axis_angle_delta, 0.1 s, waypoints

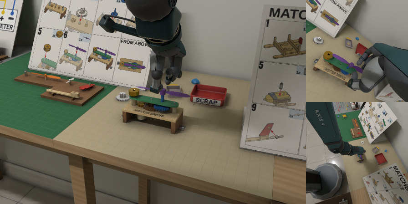R 538 -30 99, 2 7 -100, 98 -19 1, 13, tips 17 27 107, 18 67 108, 6 43 74. Base. Camera -12 -189 364, 84 28 -46, 33 -94 2

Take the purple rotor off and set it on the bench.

position: 0.4 0.1 -0.8; rotation: 0.59 -0.14 -0.80 4.9; gripper: 1.3; thumb: 0.0 0.0 0.0; index: 0.0 0.0 0.0; middle: 0.0 0.0 0.0
base: 0.1 0.0 0.0
